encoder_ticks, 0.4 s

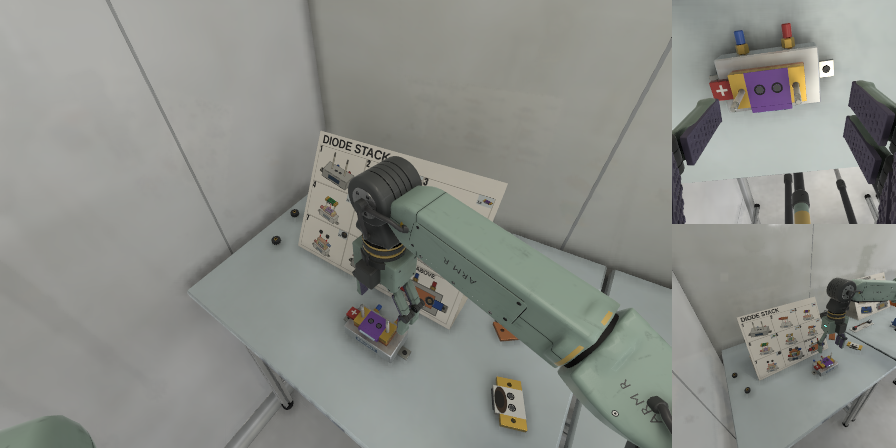R joints 23 112 -70 112 -61 98 86, 540 255 120, -2 0 -100, 14 -99 0, 90. Torso joints 590. Base. Camera 332 11 612, 36 64 -67, 81 -57 -11
2315,3325,1248,3319,1356,3167,3029,90,590,0,0,2048

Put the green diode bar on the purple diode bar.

2468,3315,1232,3256,1387,3182,3146,90,590,0,0,2048
